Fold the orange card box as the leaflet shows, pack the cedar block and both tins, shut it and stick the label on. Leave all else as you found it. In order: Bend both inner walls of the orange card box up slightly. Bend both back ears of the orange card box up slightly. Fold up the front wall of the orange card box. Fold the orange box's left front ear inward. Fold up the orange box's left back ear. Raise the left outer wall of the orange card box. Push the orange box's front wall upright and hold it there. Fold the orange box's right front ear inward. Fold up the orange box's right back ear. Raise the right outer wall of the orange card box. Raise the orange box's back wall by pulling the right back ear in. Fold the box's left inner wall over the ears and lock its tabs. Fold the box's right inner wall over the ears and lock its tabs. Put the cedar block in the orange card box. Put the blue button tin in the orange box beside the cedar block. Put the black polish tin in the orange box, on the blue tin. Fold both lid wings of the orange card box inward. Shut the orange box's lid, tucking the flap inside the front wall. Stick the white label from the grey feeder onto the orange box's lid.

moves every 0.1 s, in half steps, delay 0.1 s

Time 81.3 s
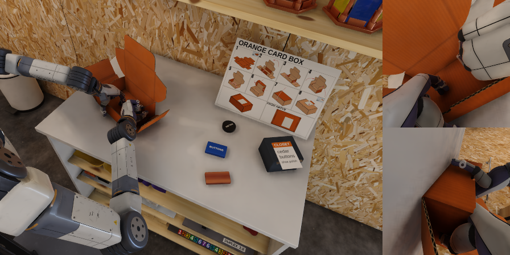C550 R466691433562541566427499569000t515538624i524551626m506551625r490543556l478542551e471668306 L433699442497600495435494425071t515498624i524411625m507413624r490460565l479461559e337649445

hold
L494510505494504508500
L493496510494510508500t500501500i500495500m500498501
L494480511495510506500t500505500i500494500m500494501
R506518502 L495466506496508505500t500507500i500493500m500489500r500500501l500500501
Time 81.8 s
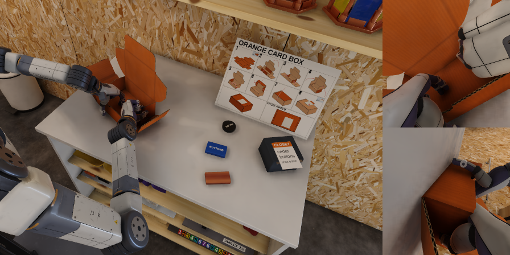C550 R466691434562541567427499568000t515538624i524551626m506551625r490543556l478542551e471668306 L432698442494600494431491428074t515498624i524407625m506412625r490460565l479461559e336647447

L491458498498506503500t500506500m500491500
Rt506518493i496489495 L490456493
L492454491m500498500
L492452494
L494444495e501476516
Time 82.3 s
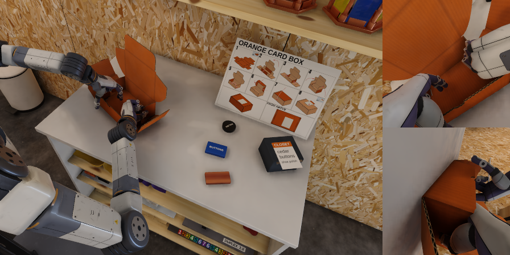C550 R466691434562541567427499568000t515538624i523551626m506551625r490543556l478542551e471668306 L430688441493599493429490430089t515505624i524401625m507401625r490460566l478461560e335644449

L495436496e507472518
L496432495
L498436496
L500458500
hold
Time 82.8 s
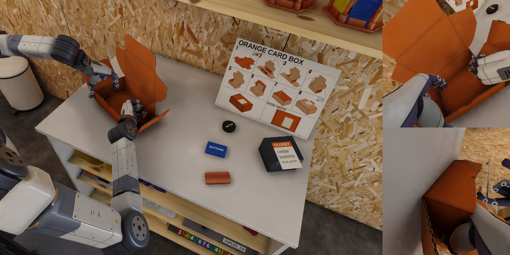C550 R466691434562541567427499568000t515538624i523551626m506551625r490543556l478542551e471668306 L428670440493600493429490430089t515505624i524401625m507401625r490460566l478461560e336638453

L502500501
hold
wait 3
L503504502
hold
hold
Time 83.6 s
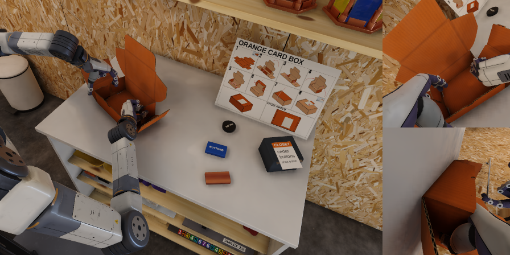C550 R466691434562541567427499568000t515538624i523551626m506551625r490543556l478542551e471668306 L428669440492599493429490430089t515505624i524401625m507401625r490460566l478461560e337637453

hold
L484496528503524490500t500488500i499514500m500512500
L468492556506550482500
L455490569507562480500t500489500i500512500m500512500
L455490569508562479500t500489500i500513500m500512500
L459490567508560479500t500489500i500513500m500512500
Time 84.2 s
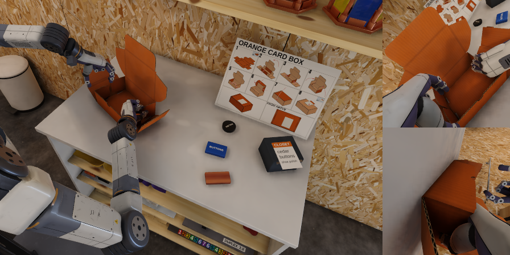C550 R466691434562541567427499568000t515538624i523551626m506551625r490543556l478542551e471668306 L422667448500600498411499454065t515494625i523415625m507413625r490460566l478461560e319630453

L462490564509558482500t500490500i500506500m500512500
L463490562509554482500t500492500i500504500m500505500
L464492561506550482500t500497500m500503500
L465492559506550482500t500497500
L467492560508552483500t500497499i500502500m500503499r500500499l501500499
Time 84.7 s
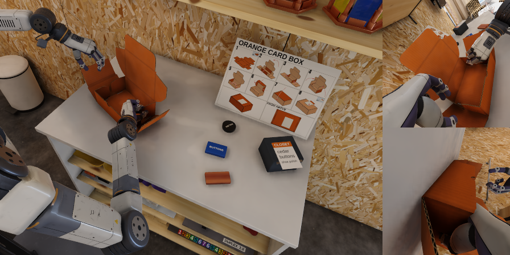C550 R466691434562541567427499568000t515538624i523551626m506551625r490543556l478542551e471668306 L412664466519598500402519509038t515480625i523428625m507427625r490460566l478461560e300618450

L465494559508552483500t500499500i500499500m500501500r499500500l501500500e511526498
L463498562506550479500i501500500r499500500e520536500
L456506565501544476500i501500500r500500501
L449520567495528474500i500501500
L446538562488514473500t500499500
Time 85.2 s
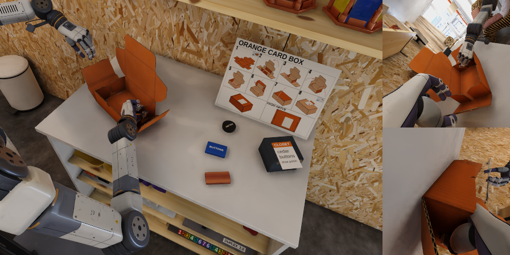C550 R466691434562541567427499568000t515539624i523551626m506551625r490543556l478542551e472668306 L401663483537593493420536548036t515479625i524428625m507428625r490460566l479461560e304625450

L455558549483506472500
L473572532483502472500
L488582516482500474500
L500584503483500477500
L512572491488500483500
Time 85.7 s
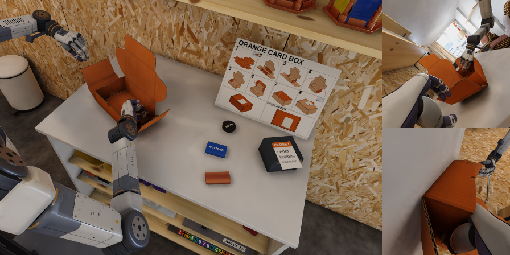C550 R466691434562541567427499568000t515539624i523551626m506551625r490543556l478542551e472668306 L393677491557579479434560544035t515478625i524429625m507428625r490460567l479461560e312636448

L522558481493500490500
L527550478495500494500e526522489
L528544476496500495500
L519528484
hold
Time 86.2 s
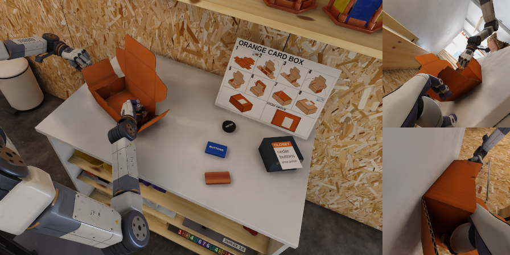C550 R466691434562541567427499568000t515539624i523551626m506551625r490543556l478542551e472668306 L399692486566570473441571540035t515478625i524429625m507428625r490460567l479461560e322646445

hold
hold
hold
L514498488502500504500
L528490476504500508500
L532480471506500509500
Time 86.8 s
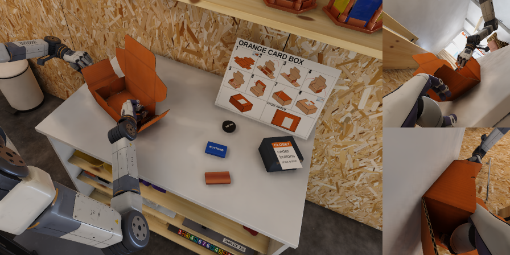C550 R466691434562541567427499568000t515539624i523551626m506551625r490543556l478542551e472668306 L401693483565572474440569540035t515478625i524429625m507428625r490460567l479461560e320646444

Rt506517494m499493496 L528472473505500506500
L528468473502502504500
L529468475499506504500
L532472474499510504500e504486511
L534476475496512505500e515488514
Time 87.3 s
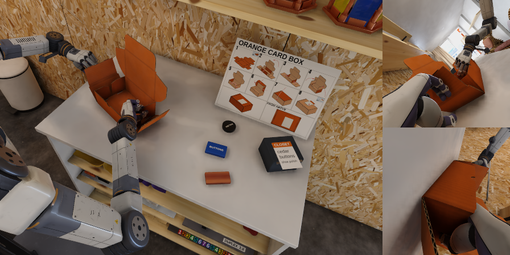C550 R466691434562541567427499568000t515538624i523551626m506551625r490543556l478542551e472668306 L408686476560576474437565543035t515478625i524429625m507429625r490460567l479461560e315644444

L538482473494518505500m500499500e534496515
L542486471492524504500e552502517
L543492473494526505500i500499500
L542496471494524505500
L537502471498516509500
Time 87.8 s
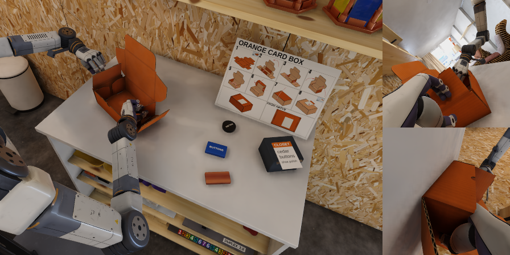C550 R466691434562541567427499568000t515538624i523551626m506551625r490543556l478542551e472668306 L418681467550577460444564552034t515478625i524430625m507428625r490460567l479461560e328643448

L532508474506506512500i500498501
L528514476518496516500i500496501
L526518479526490522500
L516518485527492523500
L510516493525496524500
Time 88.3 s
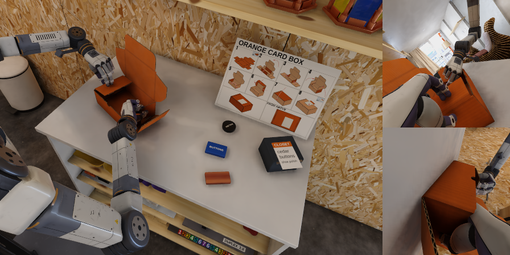C550 R466691434562541567427499568000t515538624i523551626m506551625r490543556l478542551e472668306 L425683461537588470436548560035t515478625i523427626m506429625r490460567l479461560e327641450

L508514496523498525500i500501500e501472516
L508516496522498527500e505470516
L508518496525500527500
L508520496525500527500
L506512499515500516500
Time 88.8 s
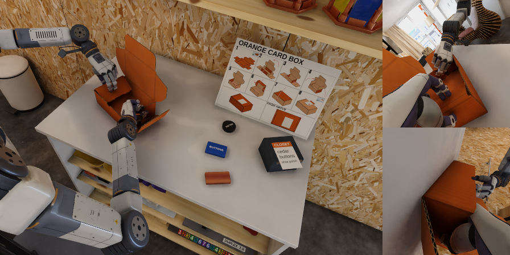C550 R466691434562541567427499568000t515538624i523551626m506551625r490543556l478542551e471668306 L426687460518598489428521566036t515478625i523428626m507427625r490460567l479461560e328635453

L503506502505500506500i500501500
Lm499501501
hold
hold
Lm500501500
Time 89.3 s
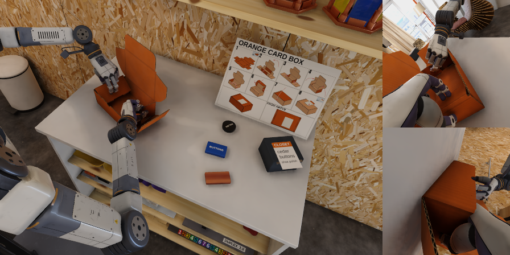C550 R466691434562541567427499568000t515538624i523551626m506551625r490543556l478542551e471668306 L426688460511599496427511567035t515478625i523428626m506427626r490460567l479461560e330634454

Lt500494499i500503499m500504499r500500499
L500504503t501491498i500504499m500505498r500500498l500500498
L500506503499502502500r500500497
L499506504i500503500m500504499l500500498
Lt501492499i500503500m500504499r500499498l500499498
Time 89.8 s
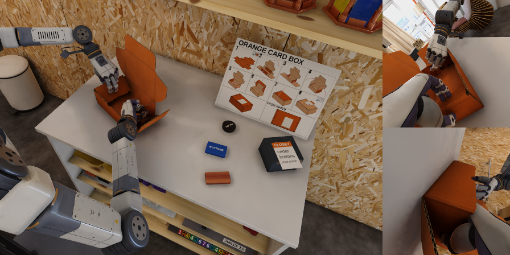C550 R466691434562541567427499568000t515538624i523551626m506551625r490543556l478542551e471667306 L426688460510599496427511567030t515475624i524431625m506430625r490460565l479461558e330634454

L499506504499502502500t500492499i499504499m500504499r500499498
Lt500491499i499505499m500505499r500499498l500499498
L500506503499502502500t501491498i499506499m500506499
L500506503t501490498i500506499m500506499r500500498
L500508503497502500500t501489497i500507498m500506498l501500499
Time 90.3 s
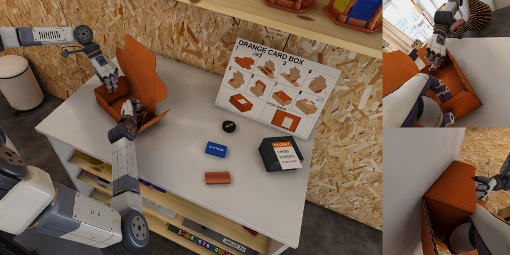C550 R466691434562541567427499568000t515538624i523551626m506551625r490543556l478542551e471667306 L425689461509599495428510568022t515471624i523434625m506433625r490459562l478460556e331634454

L500508503t501488497i500507498m500506498
L500508503499502502500t501488497m500506498r500499499
L500508503t501488497i499506499l500500499
L500508503499502502500t501488496i499507498m500506498r500499499
L500510503t501487496i499508498m500507498l500500499
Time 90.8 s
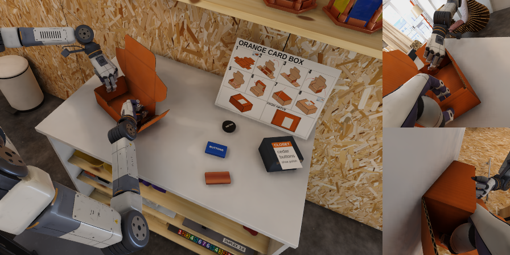C550 R466691434562541567427499568000t515538624i523551626m506551625r490543556l478542551e471667306 L425689462509599494429510569013t515465623i523437624m506437624r490458560l479460554e332634454

Ri498489496 L500510503499502502500t501486495i499509497m500508497r499500499
L499512502i498510497m500509497r499500499l500499499
L498512503499504502500t501485495i498511497m499510497r500500498
L498512503t501484495
Li499512496m499510496r500499499l500500499
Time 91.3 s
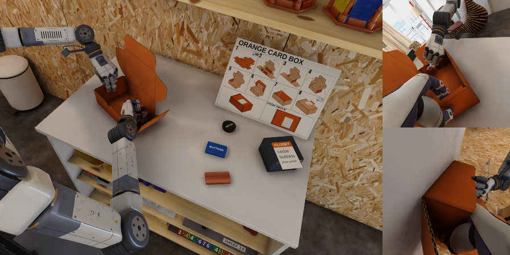C550 R466691434562541567427499568000t515538624i524551626m506551625r490543556l478542551e471668306 L424690462508599493430511571011t515464622i523438624m506438624r490458558l478459553e333634454

Lt501483494i499513496m500511495r500499499
Lt502482493i498513495
L500514503499500502500
hold
hold
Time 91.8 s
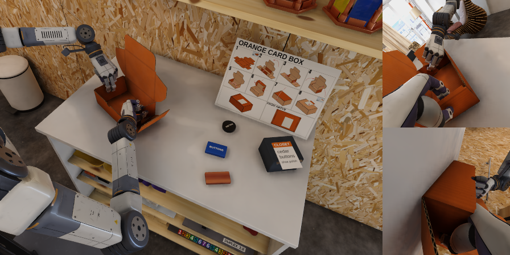C550 R466691434562541567427499568000t515538624i524551626m506551625r490543556l478542551e471668306 L424690462508599493430511571010t515463622i523438625m506438624r490457557l478459552e333635454

L499520502t501484494i499511496r500500499l500499499
L498526503t500488496i499509497m499509496
L498532503t500491497i499508497m499507497
L499538502t500493498i499508498m500506498
L500538503t500494498i500506498m500504499
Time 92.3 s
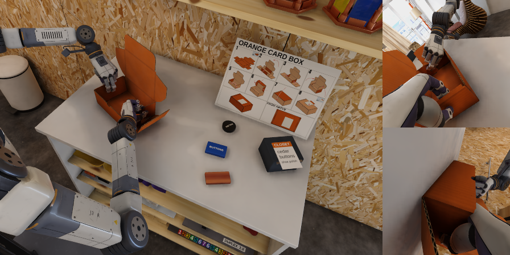C550 R466691433562541567427499568000t515538624i524551626m506551625r490543556l478542551e471668306 L424691462508599493430511571009t515463622i523439624m506439623r490457556l478458551e333635454

L498538503t501492498i500503500
L498538503t501492498m500502500
Lt501492498
Li500502499m500501500
Lt501492498
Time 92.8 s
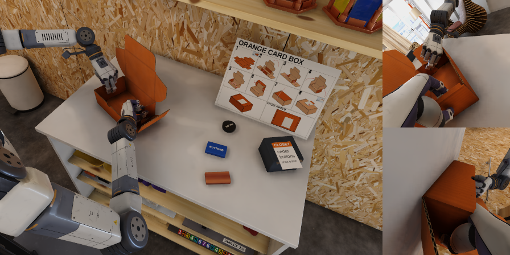C550 R466691433562541567427499569000t515538624i524551626m506551625r490543556l478542551e471668306 L425692462510599494431511571009t515465623i523441624m506441623r490457554l478458551e333636453

Lt501490497i499503499m500502499
Lt502481493i499507498m500507497
Lt502477491i498509497m499508496
Lt502476490i499510496m499509496
hold
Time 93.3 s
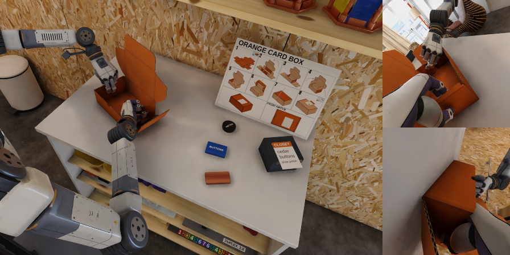C550 R466691433562541567427499569000t515538624i524551626m506551625r490543556l478542551e471668306 L425692462510599495431510572007t516464623i523442624m506442623r490457555l478458551e333636453

Li499509497
L496534505
Ri497490496m500494497
hold
hold
L496540505t502478491i498508497m500507497
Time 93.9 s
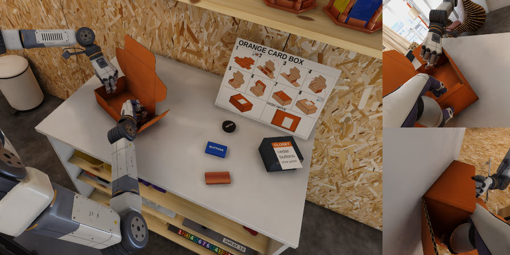C550 R466691433562541567427499569000t515538624i524551626m507551625r490543556l478542551e471668306 L425692462509599495431510572006t516464623i523443624m506443623r490456555l478458551e333636453

L496546505t502480492i499507497m500506497
Rm499493496 L496554505m500506498
L495558504t502481493i499506498m500505498
L495560504i499505498
Lt501482493
